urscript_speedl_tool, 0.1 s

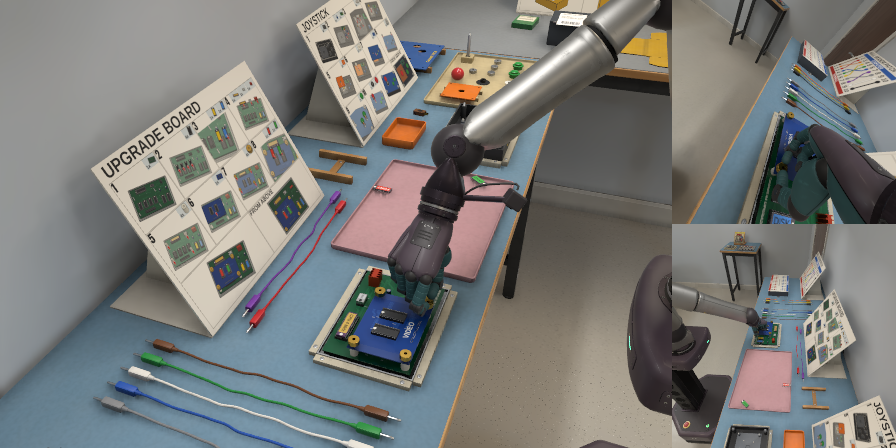R 117 661 726, 1 100 0, -54 0 -84, 3, tips 18 33 106, 19 59 109, 7 44 64, -10 41 57, -21 41 52. Base. Camera 693, -2 57 82, 100 3 0

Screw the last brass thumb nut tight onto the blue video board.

speedl(in_tool([-0.006, -0.003, 0.000, 0.02, -0.10, 1.46]), a=5)
rq_move(255)
set_thumb([0.000, 0.000, 0.000])
set_index([0.000, 0.000, 0.000])
set_middle([0.000, 0.000, 0.000])
set_ring([0.000, 0.000, 0.000])
set_little([0.000, 0.000, 0.000])
set_base([0.000, 0.000, 0.00])
